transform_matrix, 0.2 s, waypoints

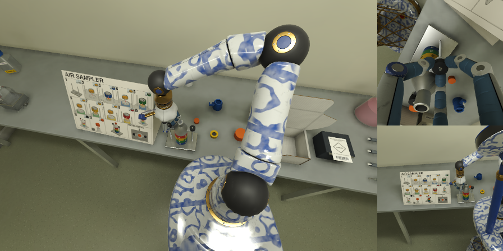R 380 192 152, 0 0 -100, 98 -22 0, 18, tips 0 -17 146, 16 7 146, -14 9 146. Base. Head -6 60. Camera 6 144 782, 50 -5 -87, -10 -99 0
matrix: 0.216 0.976 -0.003 0.380 0.976 -0.216 0.000 0.192 -0.001 -0.003 -1.000 0.152; gripper: 0.018; thumb: 0.000 -0.017 0.146; index: 0.016 0.007 0.146; middle: -0.014 0.009 0.146
base: 0.000 0.000 0.000
head: -0.104 1.049

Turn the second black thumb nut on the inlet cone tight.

matrix: 0.198 0.980 -0.003 0.380 0.980 -0.198 -0.001 0.192 -0.001 -0.003 -1.000 0.151; gripper: 0.004; thumb: 0.001 -0.001 0.138; index: -0.007 0.000 0.134; middle: 0.003 -0.007 0.134
head: -0.105 1.046
